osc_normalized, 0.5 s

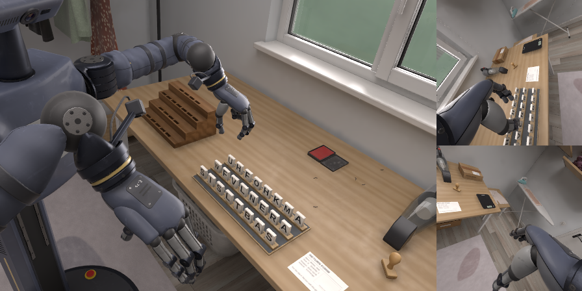R 513 -203 1225, 0 0 -100, 100 0 0, 96, tips 15 -12 123, 21 106 124, 4 106 125, -13 107 122, -28 104 102. L 458 294 1125, 1 0 -100, -99 -11 -1, 40, tips 15 -18 124, 24 -71 126, 6 -74 125, -10 -40 66, -21 -39 60. Base. Camera 680 -490 1646, -26 78 -58, 93 36 8

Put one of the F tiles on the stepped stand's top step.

[0.000, 0.000, 0.000, 0.000, 0.000, 0.000, -1.00, 0.000, 0.000, 0.000, 0.000, 0.000, 0.000, 0.000, 0.000, 0.000, 0.000, 0.000, 0.000, 0.000, 0.000, 0.000, -0.064, 0.322, -0.523, 0.011, -0.037, 0.469, 0.53, 0.000, -0.047, -0.006, 0.000, 0.015, -0.006, 0.000, 0.035, -0.006, 0.000, 0.000, 0.000, -0.001, -0.006, -0.005, 0.000, 0.000, 0.000]
